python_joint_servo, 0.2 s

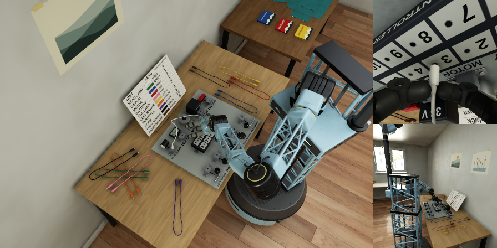R joints -29 92 -55 131 -58 -36 80, 394 -326 73, -10 -49 -87, 98 -20 0, 5, tips 0 -16 158, 30 111 168, 0 12 160, -30 111 168. Torso joints 743. Base. Camera 995 439 1657, -27 -45 -85, -86 51 0
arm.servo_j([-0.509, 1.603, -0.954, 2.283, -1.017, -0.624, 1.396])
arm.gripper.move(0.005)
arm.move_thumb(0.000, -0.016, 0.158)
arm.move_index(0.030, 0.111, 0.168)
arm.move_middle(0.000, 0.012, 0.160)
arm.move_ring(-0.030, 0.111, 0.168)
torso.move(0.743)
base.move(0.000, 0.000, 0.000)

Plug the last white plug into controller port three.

arm.servo_j([-0.511, 1.617, -0.943, 2.271, -1.009, -0.623, 1.403])
arm.gripper.move(0.000)
arm.move_thumb(0.000, -0.004, 0.151)
arm.move_index(0.030, 0.103, 0.173)
arm.move_middle(0.000, -0.009, 0.148)
arm.move_ring(-0.030, 0.104, 0.172)
torso.move(0.742)
